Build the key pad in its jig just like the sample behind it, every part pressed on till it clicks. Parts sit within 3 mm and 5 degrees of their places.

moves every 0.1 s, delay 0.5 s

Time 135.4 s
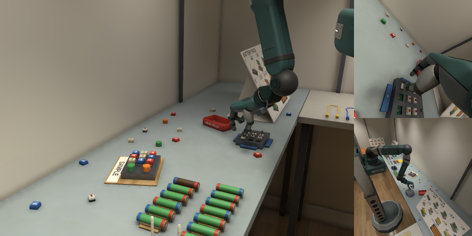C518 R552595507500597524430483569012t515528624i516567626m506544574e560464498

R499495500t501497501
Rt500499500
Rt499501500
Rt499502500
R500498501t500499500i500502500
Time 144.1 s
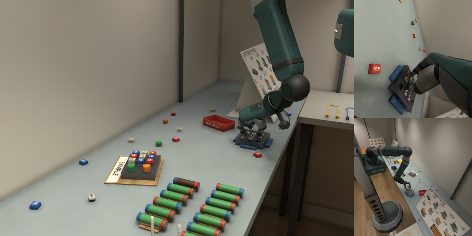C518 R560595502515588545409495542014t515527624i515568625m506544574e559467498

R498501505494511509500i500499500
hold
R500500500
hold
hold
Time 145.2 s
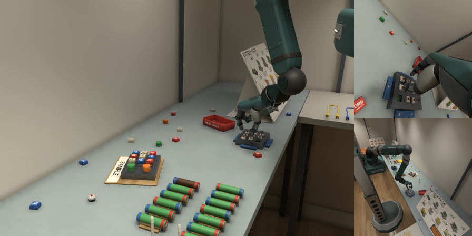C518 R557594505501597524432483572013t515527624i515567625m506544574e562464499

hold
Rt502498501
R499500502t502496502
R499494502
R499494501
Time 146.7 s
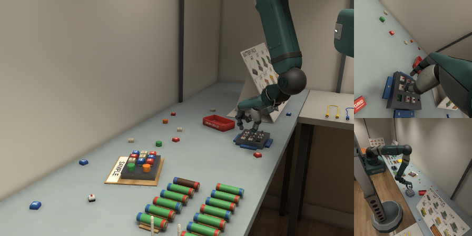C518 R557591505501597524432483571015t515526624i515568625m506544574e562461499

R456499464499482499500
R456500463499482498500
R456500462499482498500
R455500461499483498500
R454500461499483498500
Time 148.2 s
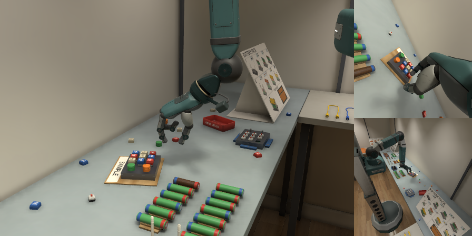C518 R490583450493598520400494495016t515525624i515569625m506544574e530445445

R454510459500491499500
R459518464500493499500
R468525472500494500500
R481529482500496500500
R491530491
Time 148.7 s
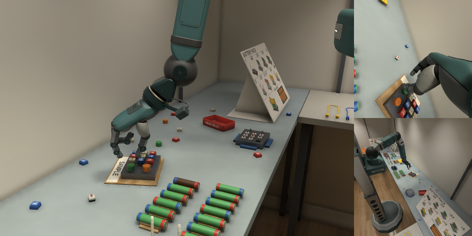C518 R466584431494598520403499477016t515525624i515569625m506544574e526449430

R497526497
R500518499
R501509500
hold
hold
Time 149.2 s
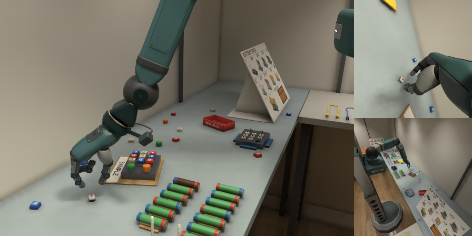C518 R451599418494598520405501468016t515525624i515569625m506544574e523467423

Rt500501500i500499500
Rt500504499i500496499m500500499
R500500501t500501500i500499500m500499500
Rt500503499i500497499m500500499
Rm500500497
Rm500500497
R500500500t500501500i500499500m500500497
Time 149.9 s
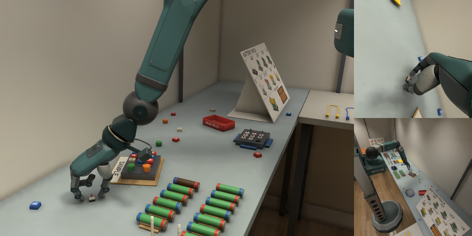C518 R451602418493598519405500468013t515527624i515566625m506544574e523472423

Rm500500497
hold
Rt500497501i500503501m500500505
Rt500501500i500499500m500500504
Rt500502501i500498501m500500504
Rt500504501i500492501
Rt500504500i500497500
Rt500505500i500495500
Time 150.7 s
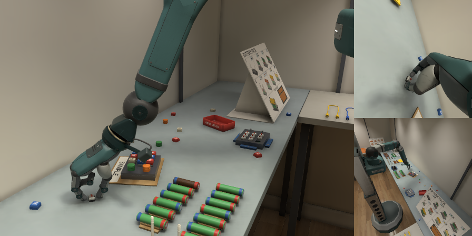C518 R451602418493598519405500468010t515529623i516564625m507544569e523472423

Rt500502499i500496499
R500500500501499500500t500503499i501494499m500500498
R501501499505493502500m500500497
R501501499509488504500t500505499i501495499m500500497
R502501499511486505500m500500497
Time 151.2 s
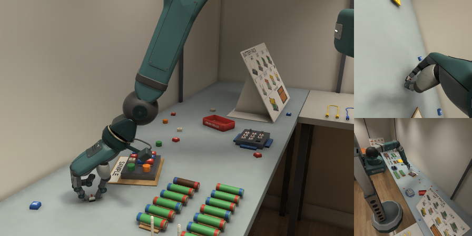C518 R451602418493598519405500468005t515532624i516560626m507544574e523472423

R502502498512485506500m500500497
R502502498512486507500t500504499
R503502499511487507500t500503499i500497499m500500499
R502502499507492504500t500501500i500499500m500500501
Rt500499500i500501500
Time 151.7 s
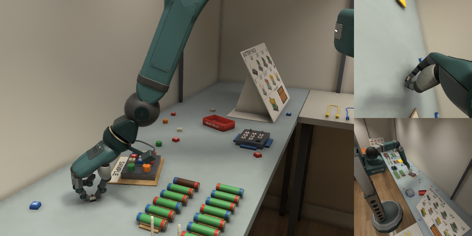C518 R451602418487595527410500457003t515533624i516558626m507544571e523473422

Rt500497500i500503500
Rt500495500i500505500
Rt500495500i499508500m500500502
Rt500498500i499508500
Rt500501500i499507500m500500502
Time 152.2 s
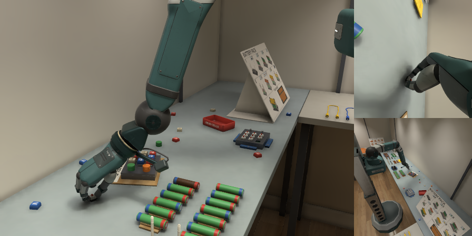C518 R452602418471588538421500439004t515532624i516558626m507544569e523474421

Rm499500502
R500499500
Rt501502500m500500502
Rt501504499i501497499m500500501
Rt501504499i501495499m500500498
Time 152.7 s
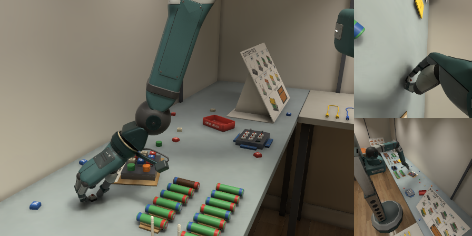C518 R452602418471588538421500439013t515527624i515566625m507544572e523474421

Rt500501500i500498500m500499500
Rt500502500i500498500m500500499
Rt500501500m500500498
R501500501501499501500t500497500i499500500m500500501
Rt500503500i500497500
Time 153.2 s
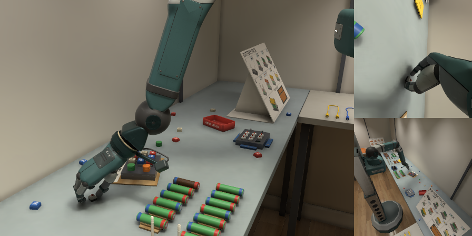C518 R452602418471588538421500439010t515531624i515566625m506544574e523473421

R501500501501499501500
Ri500496500
R500500500t499503500i500497500
Rt500499500i500501500
Rt500501500i500499500m500500499
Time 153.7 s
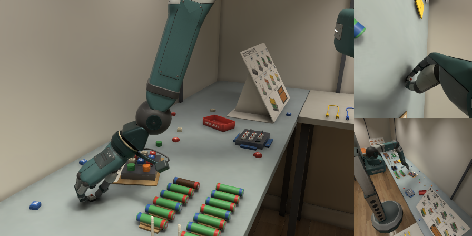C518 R452602418470587539421500439007t515531624i515564625m506543573e523474421

Rm500500498
R500501500t500502499i500498499m500500497
Rt500503499i500497499
R501491500
R502478502i500498500
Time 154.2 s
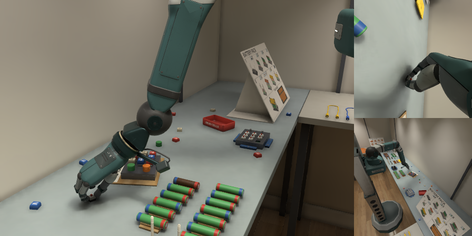C518 R452602418469587539422500438003t515534624i516562625m506543574e523474421

R510466509499502500500m500500499
R521461518499504501500
R534468529499506501500
R544479539499508501500
R549489544499509501500
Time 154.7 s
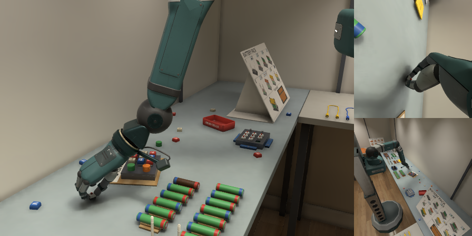C518 R452598418469587539421500438002t515535624i515561625m506543571e523469421

R550495545499510501500
R550499545499511501500
R550501545499512501500
R550501543500512501500
R550500542500513501500
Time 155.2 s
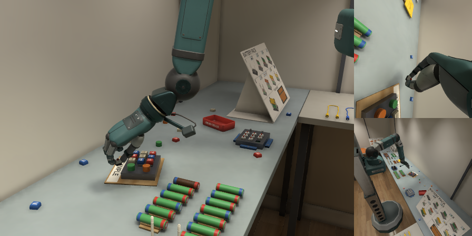C518 R471584434472587541415497448002t515535624i515561625m506544570e526451430

R550500542499514501500
R550501541500515501500
R550501539500515501500
R550500537500516502500
R550500536500517502500
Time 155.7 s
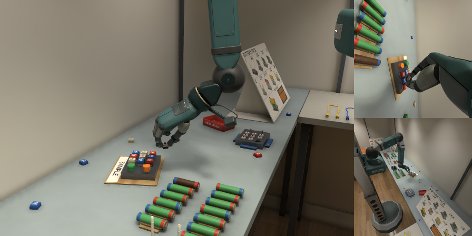C518 R498583455479587545405494468002t515535624i515561625m506544570e528449446

R550501535500517501500
R550500534500518501500
R550500533501518501500
R549501531501518501500
R548503529501519501500
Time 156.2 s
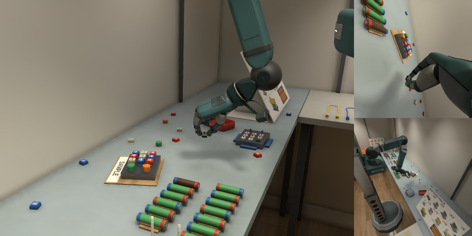C518 R526583475490587548400491497002t515535624i515561625m506544570e535455467

R544506526500518501500
R539511523500515500500
R528519517501511500500
R518524511501507500500
R509523505
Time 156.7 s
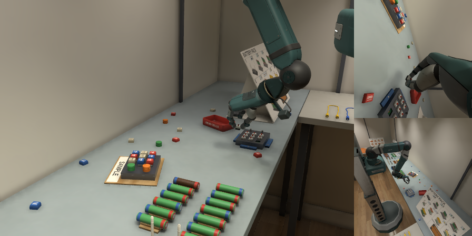C518 R552584491505587549405488530002t515535624i515561625m506544570e550461490

R503517502
R501509500500500500500
hold
hold
hold
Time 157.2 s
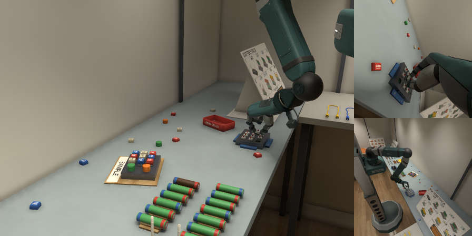C518 R565594498513587548412488547002t515535624i515561625m506544570e562473500

R500501499504498500500
R500502498507496499500
R501503498505497499500
R500502500502499500500
R500501500
Rt500501500
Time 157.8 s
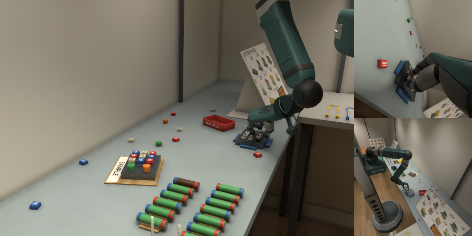C518 R566596498513587548412487546002t515535624i515561625m506544570e562477500

Ri500499500
Rt500499500i500501500
Rt500497500i500504500
Rt500497500
Rt500497500
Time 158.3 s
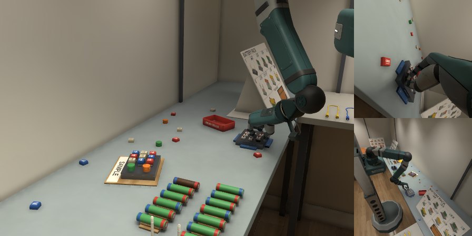C518 R566597498512583554411485542002t515535624i515561625m506544570e562480499

Rt500497500m500500502
hold
Rm500500502
Rm500500502
hold
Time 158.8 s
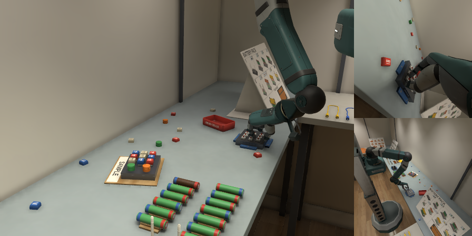C518 R566597498512583554411485542007t515532624i516564625m506543570e562480499

R500499500
R500497501t500498500i499502500
R499491502497503502500
R498487503494507505500i500501500
R496489507488513510500
R495495510484518513500m500500501
R495499510484519513500
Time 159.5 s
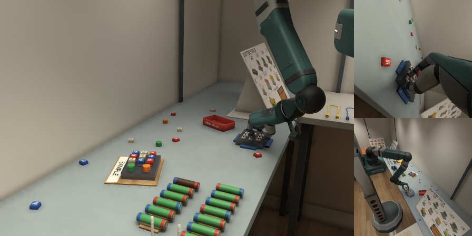C518 R566597498512583554411485542010t515529624i515565625m507543573e562479500

R495501509486517512500
R497501506491510507500
hold
hold
R500500500
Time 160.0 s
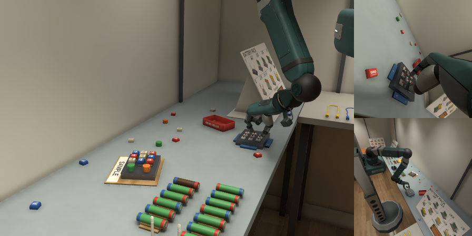C518 R564593501507593535425482563012t515528624i515566626m507543574e564468501

hold
R500502500
R500504500
R500505500
R500505500
R500505500
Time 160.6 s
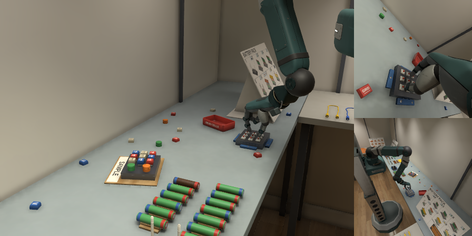C518 R562593502502597524435483574012t515528624i515566626m507543574e565465501

R500506500t502499501
R499506501
R499505501t503498501
R499499502t503497501
R499494501
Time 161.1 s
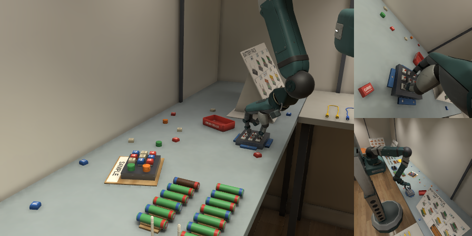C518 R563595502503597524435483574011t514529624i515566626m507543574e565467501

R499494500501500501500t503497501
Rt500499500
R500499500t499501500
hold
R500498501t499497500i500504500
R502490502499502500500
